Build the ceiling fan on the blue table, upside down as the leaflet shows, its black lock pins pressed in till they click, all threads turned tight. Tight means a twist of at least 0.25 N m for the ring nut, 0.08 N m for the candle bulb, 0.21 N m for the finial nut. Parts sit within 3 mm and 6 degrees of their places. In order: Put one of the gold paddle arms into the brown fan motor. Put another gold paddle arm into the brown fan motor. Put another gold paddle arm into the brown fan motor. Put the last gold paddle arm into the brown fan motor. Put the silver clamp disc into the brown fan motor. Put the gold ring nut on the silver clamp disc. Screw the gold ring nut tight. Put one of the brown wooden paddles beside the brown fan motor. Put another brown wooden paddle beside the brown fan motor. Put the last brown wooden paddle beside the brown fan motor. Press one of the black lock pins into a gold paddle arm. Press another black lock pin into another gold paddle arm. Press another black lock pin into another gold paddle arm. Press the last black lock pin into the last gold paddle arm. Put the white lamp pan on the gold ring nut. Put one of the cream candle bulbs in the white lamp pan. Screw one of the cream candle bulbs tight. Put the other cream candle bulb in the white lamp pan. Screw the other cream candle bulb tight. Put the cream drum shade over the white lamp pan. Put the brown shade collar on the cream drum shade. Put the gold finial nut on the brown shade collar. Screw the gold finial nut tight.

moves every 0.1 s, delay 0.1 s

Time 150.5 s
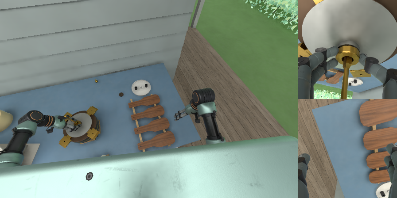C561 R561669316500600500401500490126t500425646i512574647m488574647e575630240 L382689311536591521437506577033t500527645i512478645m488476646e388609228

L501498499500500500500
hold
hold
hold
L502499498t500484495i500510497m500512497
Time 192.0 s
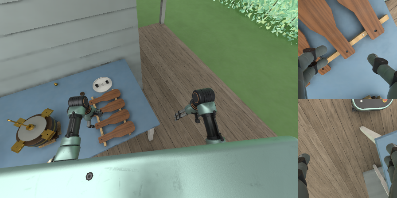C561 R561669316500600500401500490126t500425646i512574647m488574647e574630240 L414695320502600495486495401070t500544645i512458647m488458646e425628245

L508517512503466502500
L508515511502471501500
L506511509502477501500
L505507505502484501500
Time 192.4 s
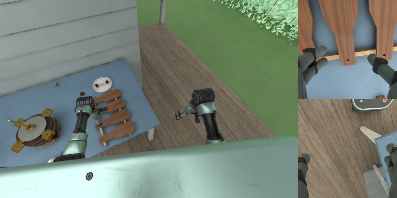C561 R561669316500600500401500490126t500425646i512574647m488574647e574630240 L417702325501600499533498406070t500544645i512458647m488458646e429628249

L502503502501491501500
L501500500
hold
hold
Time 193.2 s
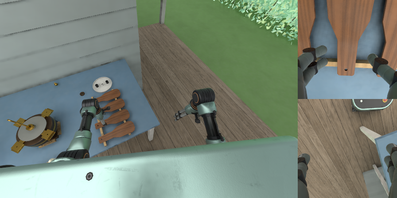C561 R561669316500600500401500490126t500425646i512574647m488574647e574630240 L418714327500600499543499410070t500544645i512458647m488458646e431627253

L501530499501501500500
L500520499
L500509499
hold
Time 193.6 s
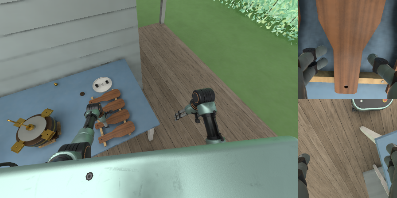C561 R561669316500600500401500490126t500425646i512574647m488574647e574630240 L419723326500600500543500410070t500544645i512458647m488458646e431625258

hold
hold
Lt500496500i500504500m500504500
Lt500488500i500512500m500512500
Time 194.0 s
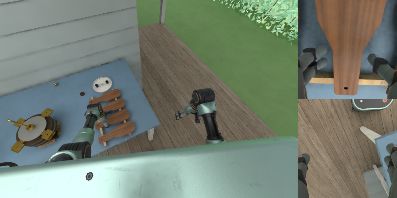C561 R561669316500600500401500490126t500425646i512574647m488574647e574630240 L419723327500600500543500410068t500543646i512458647m488458646e431625258

Lt500488500i500512500m500512500
Lt500488500i500511500m500511500
Lt500491498i500507498m500507499
Lt500480494i500515496m500515497
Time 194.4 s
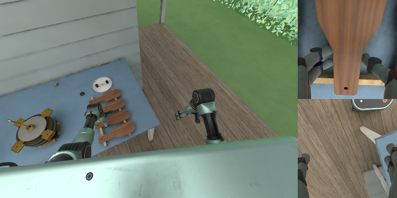C561 R561669316500600500401500490126t500425646i512574647m488574647e574630240 L419723327500600500543500410045t500531645i512469647m488469646e431625258

Lt500470488i500524493m500523493
Lt500470488i500524493m500524493
Lt500471489i500524493m500524493
Lt500472490
Lt500473491i500523494m500523494
Lt500474491i500522494m500522494
L500497499t500475491
L500493499t500475492i500521494m500521494
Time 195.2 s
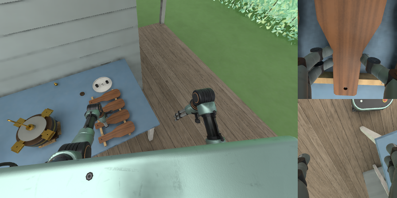C561 R561669316500600500401500490126t500425646i512574647m488574647e574630240 L419723326500600500543500410043t500530645i512470646m488470646e431626258

L500486499
L500479499
L498471498500501499500
L494467495500503498500
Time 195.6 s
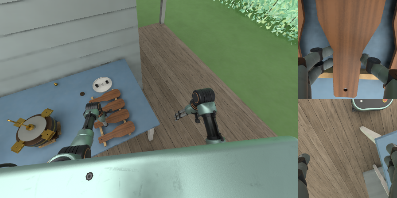C561 R561669316500600500401500490126t500425646i512574647m488574647e574630240 L419718326500600500543500409043t500530645i512470646m488470646e431627255

L482467488501508495500
L470471479503514492500
L459482470503516493500
L452490464503517496500
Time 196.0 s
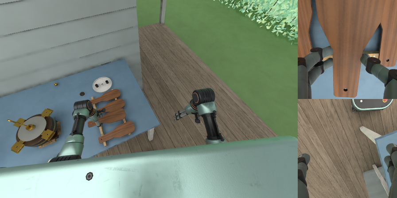C561 R561669316500600500401500490126t500425646i512574647m488574647e574630240 L409704320508600502528500404043t500530645i512470646m488470646e417626241

L450492462503518498500
L453491462502519499500
L454488460501520500500t500476493i500520495m500520495
L456486460500520501500
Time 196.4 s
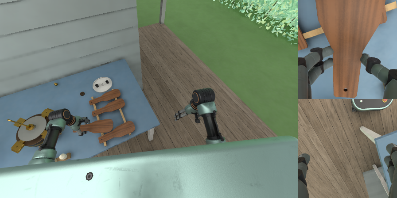C560 R561669316500600500401500490126t500425646i512574647m488574647e575630240 L388700304511599503501503400043t500530645i512470646m488470646e398617226

L458486463499519502500
L462487466499517502500
L470488473499514502500t500476492i500519495m500519495
L479491480498510502500t500477492
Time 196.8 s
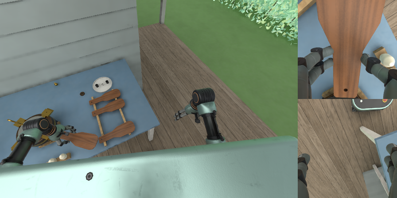C560 R561669316500600500401500490126t500425646i512574647m488574647e575630240 L371695288509600499473502404043t500530645i512470647m488470646e384604218

L490495489499505501500t500477493
Li500518495m500518495
hold
hold
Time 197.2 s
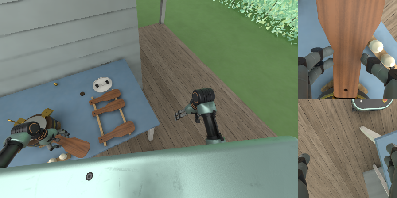C560 R561669316500600500401500490126t500425646i512574647m488574647e575630240 L366693285507600498467500406043t500530645i512470647m488470646e382601217

hold
hold
L500499499
L499501500
L498503500
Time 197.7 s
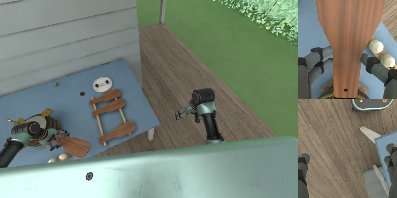C560 R561669316500600500401500490126t500425646i512574647m488574647e575630240 L366694285507600498467500406043t500530645i512470647m488470646e382602217

L498503500500500501500
L498503501
L497503501
L497503500
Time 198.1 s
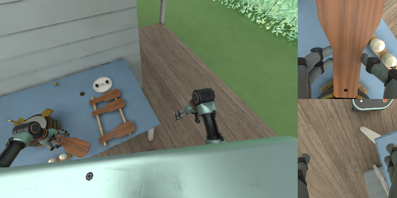C560 R561669316500600500401500490126t500425646i512574647m488574647e575630240 L365696285506600498467500406043t500530645i512470647m488470646e383604218

L497502500
L497500501
L496499501
L495499501
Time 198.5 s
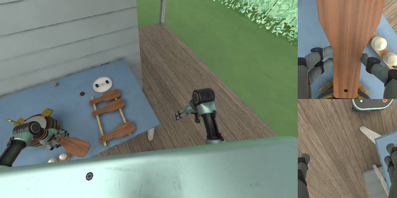C560 R561669316500600500401500490126t500425646i512574647m488574647e575630240 L363697286506600498467500406043t500530645i512470647m488470646e384605220

L495499501
L496498501
L496498501
L495498501
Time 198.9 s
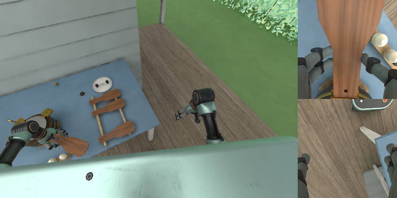C560 R561669316500600500401500490126t500425646i512574647m488574647e575630240 L361697287506600498467500406043t500530645i512470647m488470646e384605221

L495498501
L496498501
L496498501
L496499501
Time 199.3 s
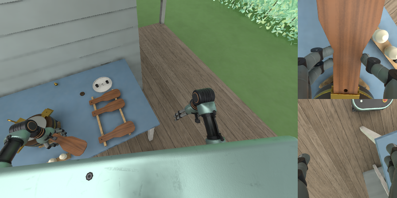C560 R561669316500600500401500490126t500425646i512574647m488574647e575630240 L358697288506600498467500406043t500530645i512470647m488470646e384605223

L495499501
L495498501
L496498501
L496499501
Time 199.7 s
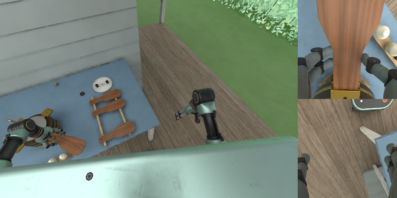C560 R561669316500600500401500490126t500425646i512574647m488574647e575630240 L356697289506600498467500406043t500530645i512470647m488470646e384605225

L496499501
L496498501
L496498501
L496499500
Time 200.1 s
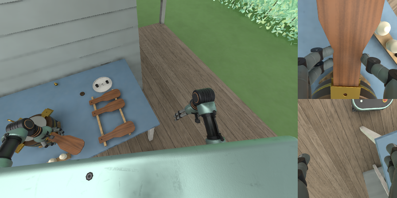C560 R561669316500600500401500490126t500425646i512574647m488574647e575630240 L354697289506600498467500406043t500530645i512470647m488470646e384605227

hold
hold
hold
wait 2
L501498500
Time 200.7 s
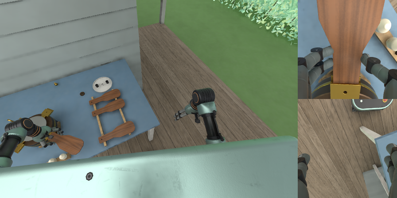C560 R561669316500600500401500490126t500425646i512574647m488574647e575630240 L353697290506600498467500406043t500530645i512470647m488470646e384605227

hold
hold
Lt500481494i500516496m500516496
Lt500492498i500507499m500507499
Lt500501500i500499500m500499500
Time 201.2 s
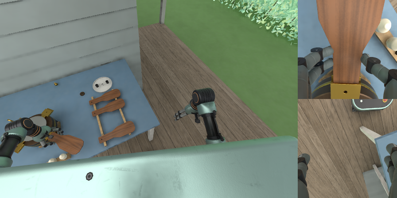C560 R561669316500600500401500490126t500425646i512574647m488574647e575630240 L353697290506600498467500406044t500531645i512470647m488470646e384605227

Lt500502500i500498500m500498500
Lt500502500i500497500m500497500
Lt500503500i500496500m500496500
Lt500510500i500490500m500490500
Lt500510500i500490500m500490500
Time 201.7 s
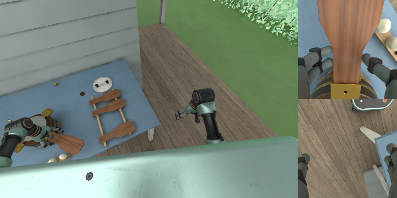C560 R561669316500600500401500490126t500425646i512574647m488574647e575630240 L353697290506600498467500406052t500535645i512466647m488466646e384605227

hold
hold
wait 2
L501498499
L501497499
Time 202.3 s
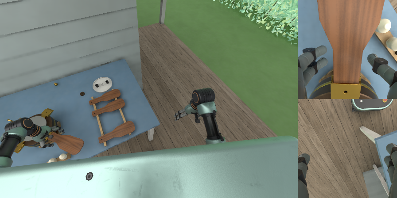C560 R561669316500600500401500490126t500425646i512574647m488574647e575630240 L353697290506600498467500406070t500544645i512457647m488457646e384605227

L501496499
L501486500
L501474500
L515468505497498503500
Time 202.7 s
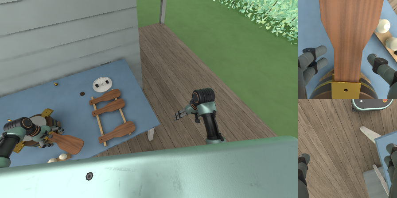C561 R561669316500600500401500490126t500425646i512574647m488574647e575630240 L353692290506600498467500406070t500544645i512457647m488457646e381602225

L535467512493495505500
L551479516494493505500
L559493519497491504500
L562503518500488502500
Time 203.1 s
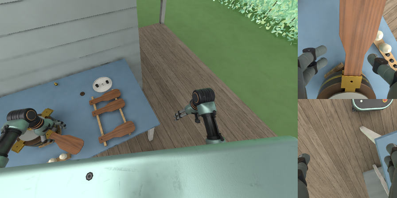C560 R561669316500600500401500490126t500425646i512574647m488574647e575630240 L368682295500600491475491404070t500544645i512457647m488457646e386607225

L563507516502485500500
L561511512503483499500
L562515509504481499500
L562520505504479500500
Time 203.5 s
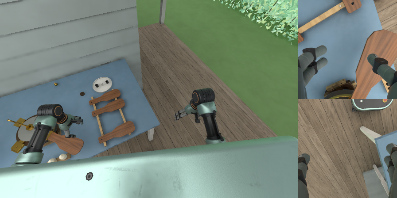C561 R561669316500600500401500490126t500425646i512574647m488574647e574630240 L395686302502600494498494400070t500544645i512457647m488457646e405622226

L559523500503479500500
L557526497502479501500
L552526494502480502500
L541522493502485502500
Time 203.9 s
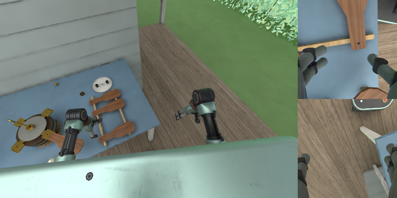C560 R561669316500600500401500490126t500425646i512574647m488574647e574630240 L420697303501600499530498405070t500544645i512457647m488457646e430630224

L529516494501489501500
L516509496500494500500
L506503498500498500500
hold
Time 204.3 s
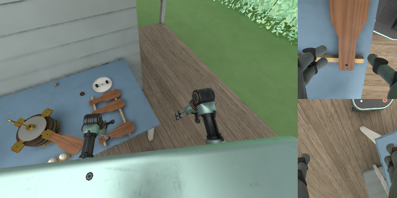C560 R561669316500600500401500490126t500425646i512574647m488574647e574630240 L431703301500600500543500410070t500544645i512457647m488457646e439630223

hold
hold
hold
L499499499
hold
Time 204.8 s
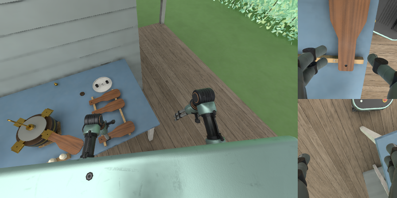C560 R561669316500600500401500490126t500425646i512574647m488574647e574630240 L431703301500600500543500410070t500544645i512457647m488457646e439630223

hold
L499512499
L499525499
L499534499
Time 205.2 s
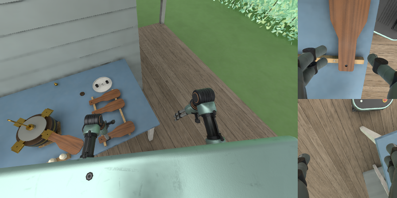C560 R561669316500600500401500490126t500425646i512574647m488574647e574630240 L431705301500600500543500410070t500544645i512457647m488457646e439630223

L500537499
L500532499
L500524499
L500511499
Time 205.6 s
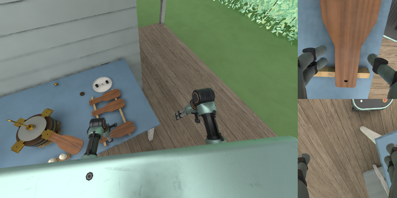C561 R561669316500600500401500490126t500425646i512574647m488574647e574630240 L431722301500600499543499410070t500544645i512457647m488457646e439631229

hold
hold
hold
Lt500496500i500504499m500505500
